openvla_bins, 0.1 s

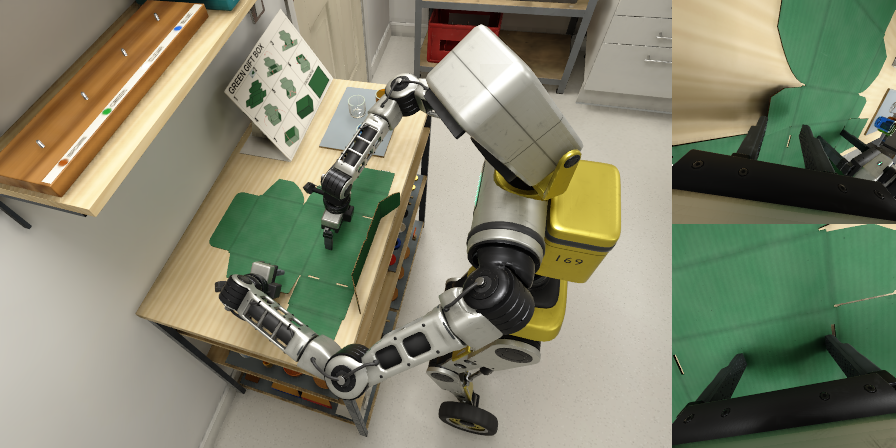R 0 12 1243, -1 52 85, 32 -81 50, 110. L -151 150 1124, 27 3 96, 23 -97 -3, 45. Base. Camera 1892, -13 -56 -82

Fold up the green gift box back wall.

128 128 128 128 128 128 255 128 132 133 131 130 128 104 128 128 128
